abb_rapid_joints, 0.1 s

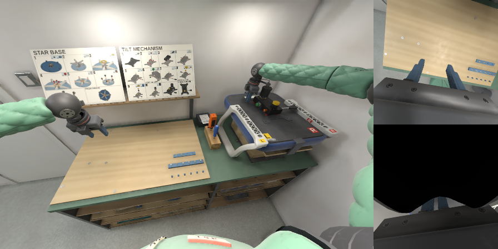R joints 99 56 -111 78 98 -77 122, 882 -529 1035, 0 0 -100, -98 19 0, 10. L joints 94 78 -98 134 74 -79 62, 589 373 1081, 25 2 -97, 7 -100 0, 55. Torso joints 764. Base. Head -6 43. Camera 145 -8 1528, 72 -7 -69, -10 -100 0
T_ROB_R: MoveAbsJ [99.1,55.5,-111.4,78.2,98.1,-77.3,121.9], vmax, fine, tool0;
T_ROB_R: g_MoveTo 9.8;
T_ROB_L: MoveAbsJ [94.4,77.9,-98.5,134.2,74.3,-79.0,61.9], vmax, fine, tool0;
T_ROB_L: g_MoveTo 54.9;
Set_torso [763.6];
Set_base [0.0,0.0,0.0];
Set_head [-5.7,42.9];

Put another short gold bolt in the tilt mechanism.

T_ROB_R: MoveAbsJ [99.1,55.5,-111.4,78.2,98.0,-77.2,122.0], vmax, fine, tool0;
T_ROB_R: g_MoveTo 23.8;
